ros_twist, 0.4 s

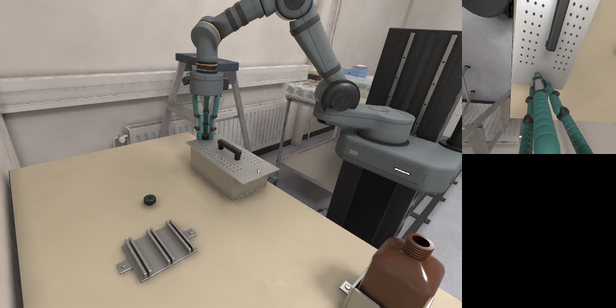R 438 -389 94, 0 0 -100, 60 80 0, 29. Base. Camera 876 233 409, -60 -66 -45, -76 64 7

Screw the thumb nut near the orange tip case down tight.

twist: {linear: {x: -0.002, y: 0.003, z: -0.001}, angular: {x: 0.00, y: 0.00, z: 0.09}}
gripper: {position: 0.000}
cmd_vel: {linear: {x: 0.000, y: 0.000}, angular: {z: 0.000}}
